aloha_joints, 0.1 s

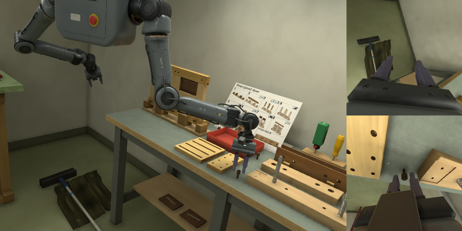R joints -9 14 55 77 15 -90 -84, 124 -675 844, -27 -6 -96, 22 -98 0, 28. L joints -12 48 -18 109 -9 -56 -78, 454 394 930, 57 23 -79, 68 -67 30, 58. Torso joints 666. Base. Camera -1011 -869 1452, 85 40 -34, 46 -88 12
[-0.215, 0.841, -0.311, 1.904, -0.166, -0.977, -1.370, 0.61, -0.149, 0.239, 0.968, 1.352, 0.264, -1.569, -1.460, 0.30, 0.666, 0.000, 0.000, 0.000]

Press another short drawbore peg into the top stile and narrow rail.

[-0.215, 0.841, -0.312, 1.903, -0.165, -0.977, -1.370, 0.61, -0.147, 0.239, 0.971, 1.340, 0.261, -1.555, -1.461, 0.30, 0.666, 0.000, 0.000, 0.000]
